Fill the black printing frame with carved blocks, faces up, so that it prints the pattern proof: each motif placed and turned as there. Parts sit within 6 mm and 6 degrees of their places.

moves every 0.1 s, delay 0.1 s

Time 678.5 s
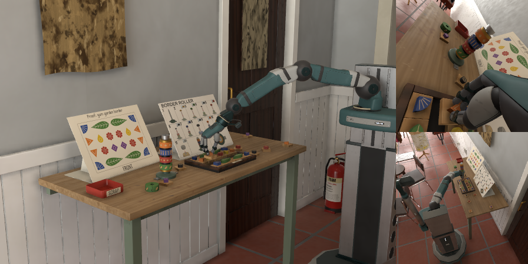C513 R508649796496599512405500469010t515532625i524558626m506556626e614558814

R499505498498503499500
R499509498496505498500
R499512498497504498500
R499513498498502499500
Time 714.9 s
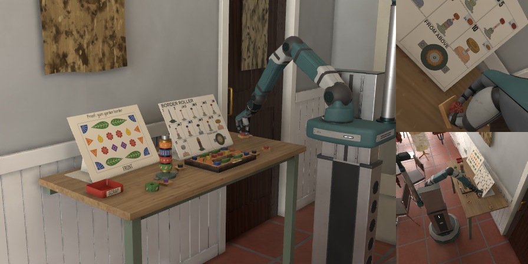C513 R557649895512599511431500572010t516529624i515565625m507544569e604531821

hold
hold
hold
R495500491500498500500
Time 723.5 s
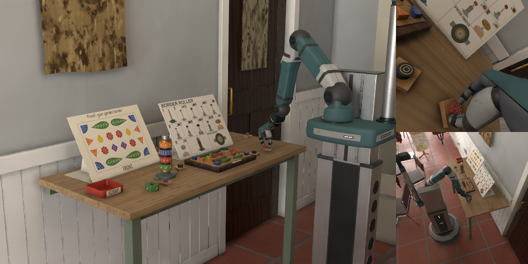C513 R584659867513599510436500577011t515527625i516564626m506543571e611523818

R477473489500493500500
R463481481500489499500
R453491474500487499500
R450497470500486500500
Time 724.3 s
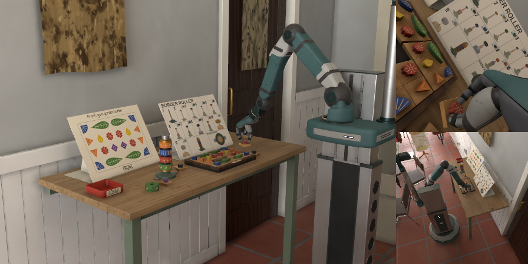C513 R551649847510598515414501551011t515527625i515564626m506543568e601517802

R457501455500486500500
R460501453500485500500
R462500451501486500500
R464500449500486500500
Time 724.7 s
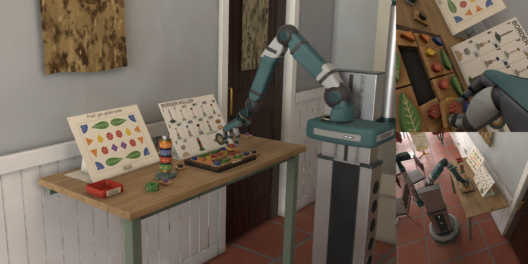C513 R533649829508598518405502531011t515527625i515564626m506543568e592518794

R467501448500486500500
R472501450500487500500
R476500454500489500500
R483500464500491500500
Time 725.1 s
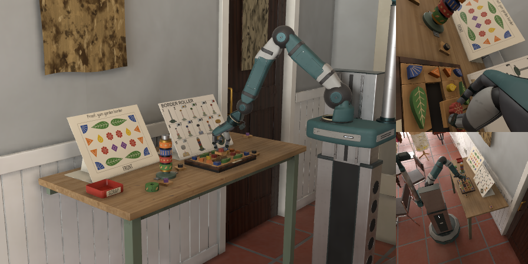C513 R519649807504598520400502509011t515527625i515564626m506543568e585519782

R489500475500494500500
R494500486
R498500494
R500500498500500501500
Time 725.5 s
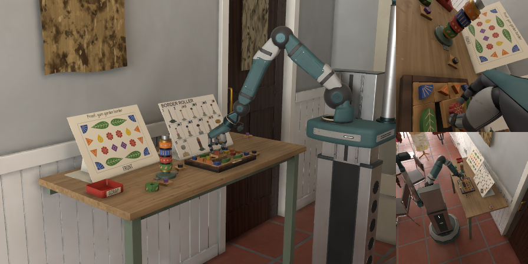C513 R516649800503598520400502504011t515527625i515564626m506543568e583519779

hold
hold
hold
hold
R499505503499502501500
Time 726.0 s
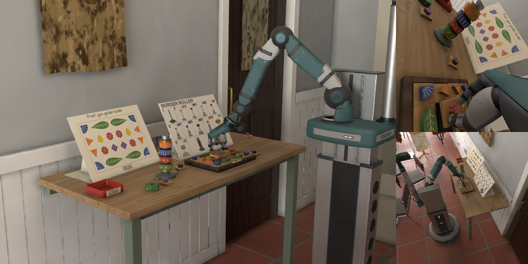C513 R516649800502598521400501504011t515527625i515564626m506543568e583519779

R497510506499503501500
R498512505499502501500
R500512503
R500510501
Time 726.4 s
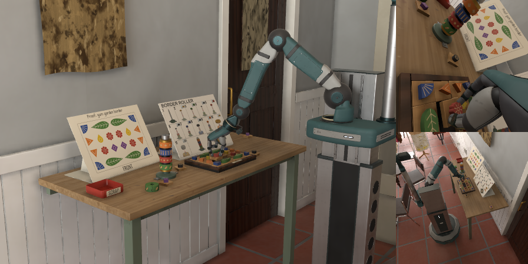C513 R515653802502598519400500507011t515527625i515564626m506543568e581522780

R500509499
R499507498
R499505497
R500503497
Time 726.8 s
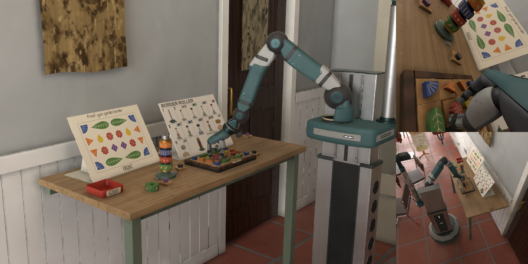C513 R515657801501598519400500507011t515527625i515564626m506543568e578525781

R500502498
R500502499499501500500
R500501499
R500500499500500500500
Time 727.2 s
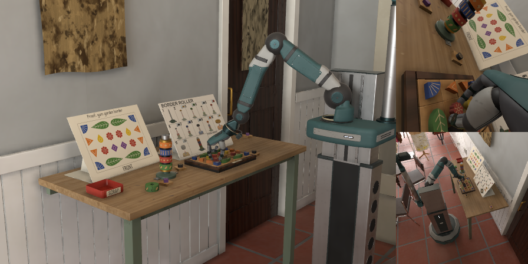C513 R515658801501598518400500508011t515527624i515564626m506543568e578526781

hold
Rt501504499i500496499
Rt500501500i500499500
Rt500499500i500501500
Rt500497500i500503500
Rt500495500i500505500
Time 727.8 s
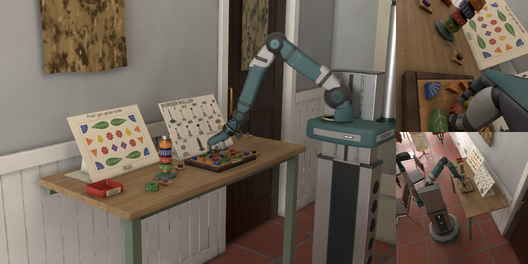C513 R515658801501598518400500507013t515526625i515565626m506543568e578526781

hold
Rt500499500i500503500m500500502
hold
R500499500m500501503
R500491500t501501500m500500502
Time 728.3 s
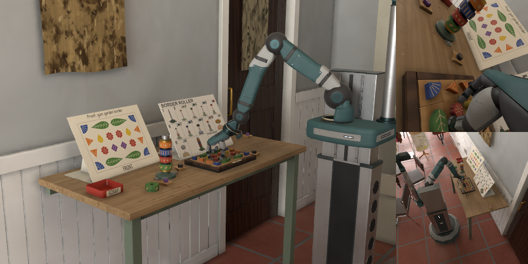C513 R515658800501598518400500507019t515523625i515570626m506543570e578525781

R500483497m500500502
R496482482499498500500m500500502
R492485465498496500500m500500502
R490491453497494500500m500500502
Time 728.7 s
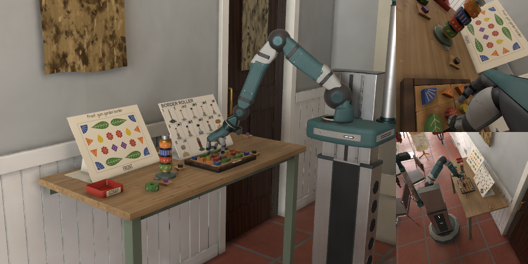C513 R514652797501598518400500506018t515524625i515570626m506543572e581522778

R490496446496494500500
R492499442495494500500
R494500440495493500500
R495500440496493499500
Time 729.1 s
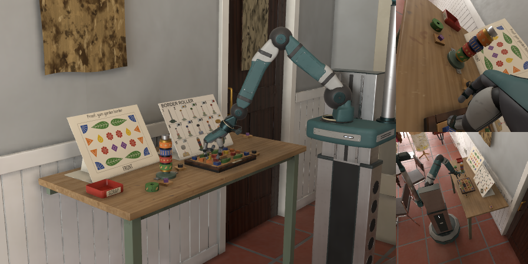C513 R510650775499599512400500497018t515524625i515570626m506543574e580520768

R493500441496493499500
R482501446496494499500
R469501452497495500500
R456500465498497500500
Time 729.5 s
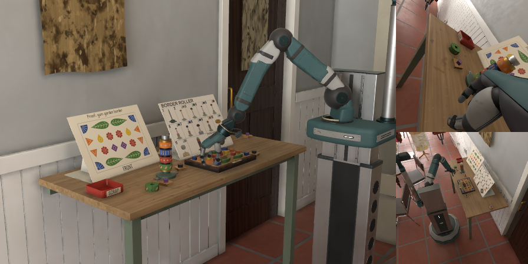C513 R503650749500600506401501486018t515524625i515570626m506543574e577523755

R448500477
R444500485499500500500
R443500489
R446500492500500501500
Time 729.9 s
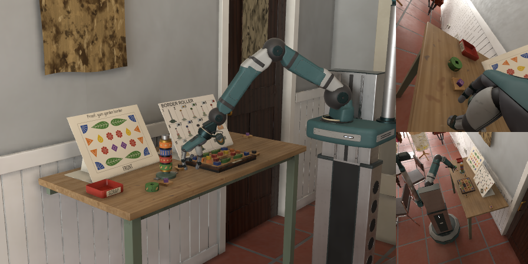C513 R483650740501600504401501484018t515524625i515570626m506543574e570532753

R453500494
R464499496
R476499498
R487500500
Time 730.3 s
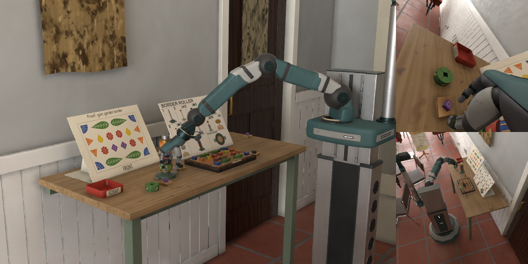C513 R462650737501600504401501483018t515524625i515570626m506543574e562549751

R496500500500500501500
hold
hold
R500508499t500501500i500498500
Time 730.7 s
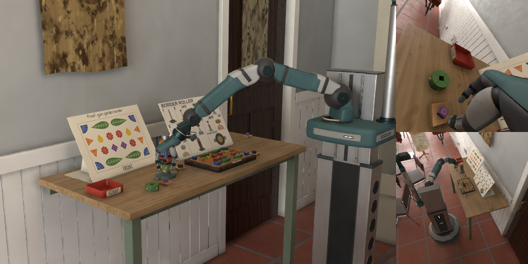C513 R460650736500600504401501483018t515524625i515570626m506543574e562550751

R500515497500499500500
R501517497t500501500
R501515498
R500514499
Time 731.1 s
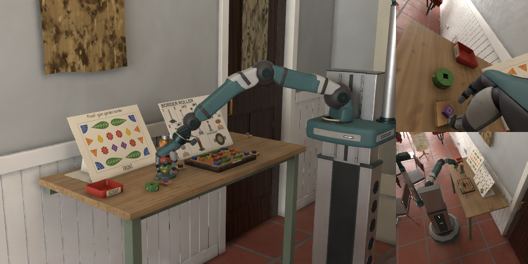C513 R460656735500600504402501482016t516525625i515569626m506543574e560554751

R500511499
R500509499
R500506500
hold
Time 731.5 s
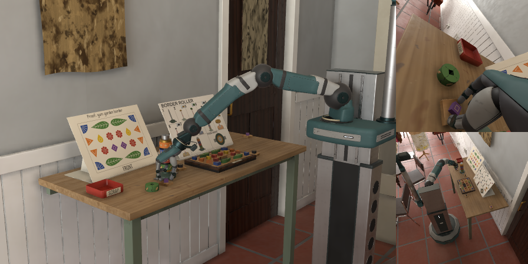C513 R460661735500600504402501482016t516525625i515569626m506543574e559557750

R500501500
Ri500500499
hold
Rt500505500i500494500
Ri500496500
Rt500505500i500495500
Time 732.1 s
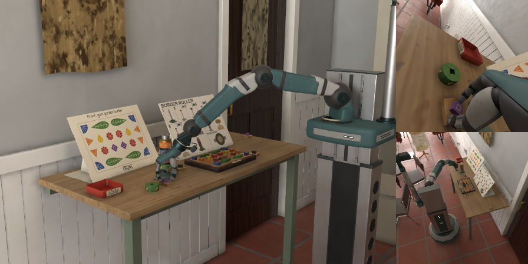C513 R460661735500600504402500482013t516527625i515566626m506543574e559557750

Rt499505500i500494500
Rt499504500
Rt500505500i501494500
Rt501504499i501496499
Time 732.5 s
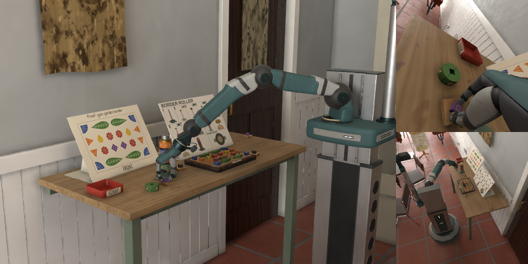C513 R460661735500600504402500482007t515531625i515562626m506543574e559557750

Ri501496498m500500497
R500500500
R500494500m500500497
R501485500m500500497
R505475501
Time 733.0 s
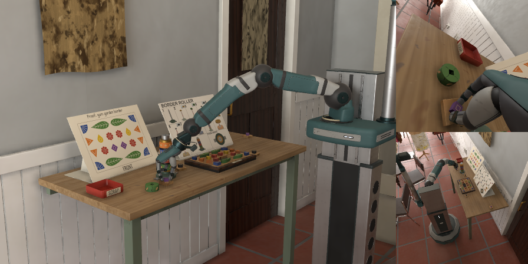C513 R460659735500600504402500482006t516531625i516561625m506543571e560557750

R511470502
R522478504
R531490505
R528496504
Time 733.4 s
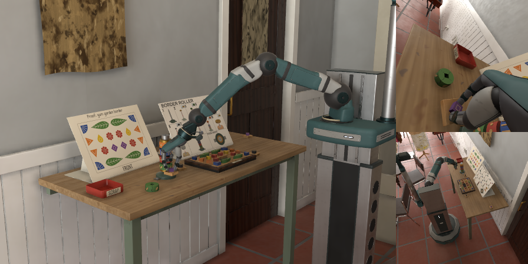C513 R469649737499600504402500482006t516531625i516561625m507543569e565541751

R519499503
R510500502
hold
R500500500
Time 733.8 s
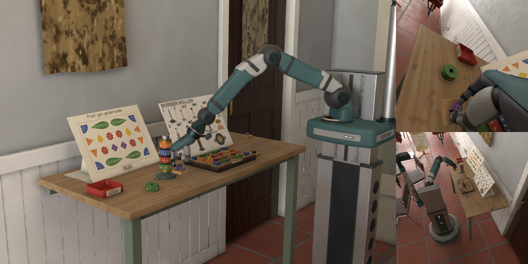C513 R475649737499600504402500482006t516531625i516561625m507543569e567537752

hold
B499500500
B494500500
B484500501
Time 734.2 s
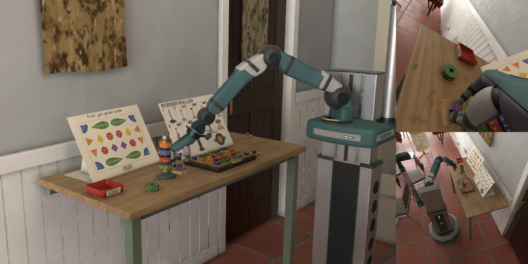C513 R475649738500600504402501482006t516531625i516561625m507543569e568537752

B471500502
B460500502
B452500503
B445500503
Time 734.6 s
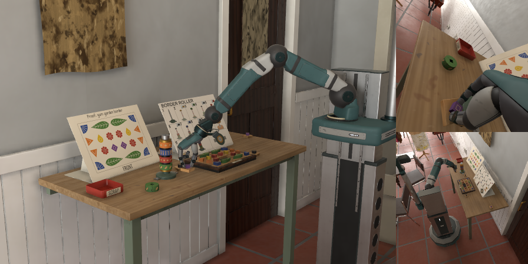C513 R486649749500600504402501482006t516531625i516561625m507543569e579537764

B439500504
B436500504
B436500504
B438500504
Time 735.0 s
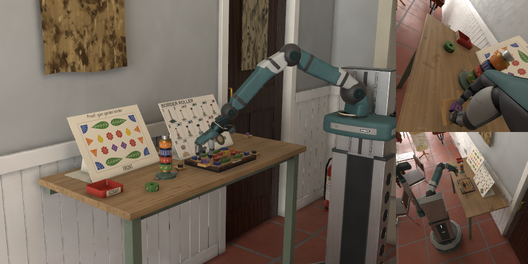C513 R503649765500600504402500481006t516531625i516561625m507543569e593537778

B442500504
B448500503
B456500503
B466500502
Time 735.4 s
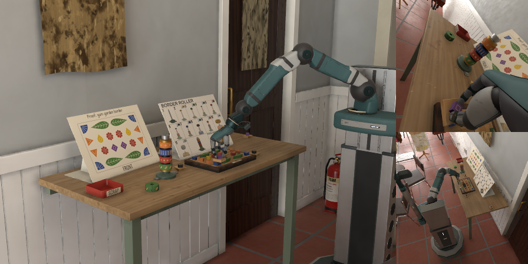C513 R520649782499600504402500480006t516531625i516561625m507543569e610537796

B477500501
B489500500
hold
hold
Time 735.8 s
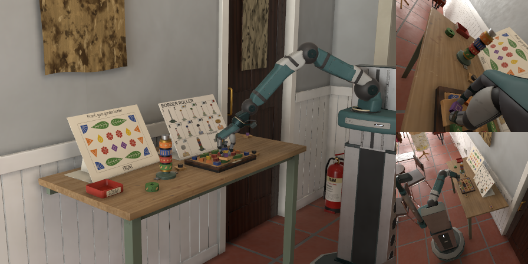C513 R525649787499600504402500480006t516531625i516561625m507543569e618537804

hold
hold
R499500507500501500500
R497500514500502500500
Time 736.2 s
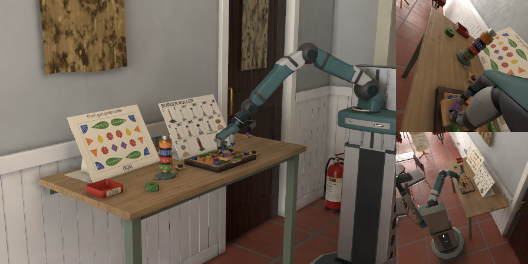C513 R525649788500600504402500480006t516531625i516561625m507543569e617537805

R496500524500504500500
R496499532500506500500
R496499535500506500500
R496499534500506500500
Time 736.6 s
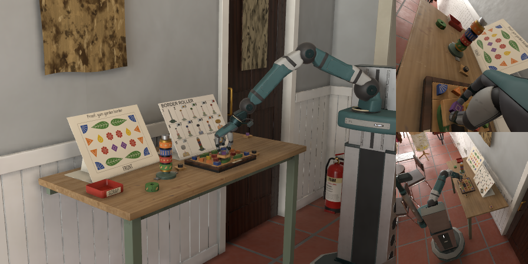C513 R523649801500600504401500488006t516531625i516561625m507543569e617537810

R498500527500504500500
R499500519500503500500
R500500510
hold
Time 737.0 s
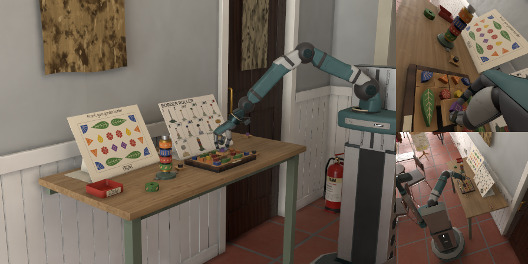C513 R523649809500600504400500493006t516531625i516561625m507543569e617537814

hold
hold
R500505503501500501500
R500511504501500502500
R500514503
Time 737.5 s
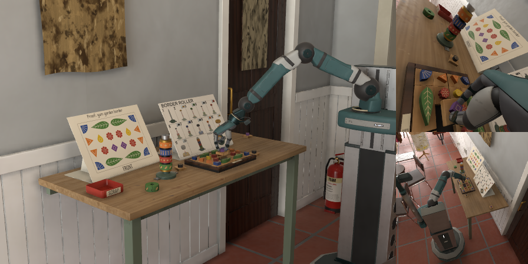C513 R523650810500600505400500493006t516531625i516561625m507543569e616538814

R500513501500500501500
R500510500
R500508499
R499506498
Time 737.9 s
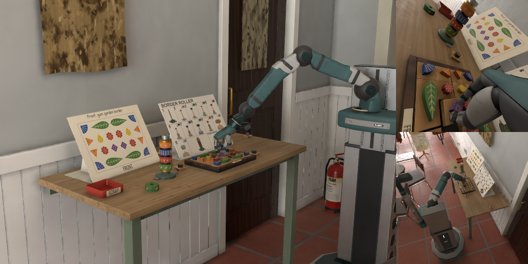C513 R523655810498600505400498493006t516531625i516561625m507543569e615541814

R499505497
R500504497
R500503498
R500502499
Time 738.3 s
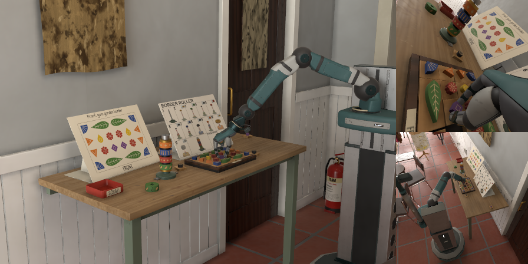C513 R522658809498600505400498492006t516531625i516561625m507543569e614543814

hold
hold
Ri500498500m500500499
Rt500501500i500499500m500500499
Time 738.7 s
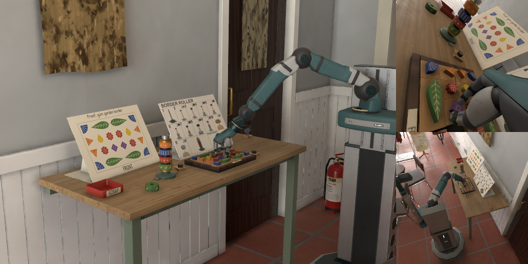C513 R522658809498600504400498492006t516531625i516561625m507544569e614543814

Rt500499500i500501500m500500501
Rt500496500i500503500m500500501
hold
hold
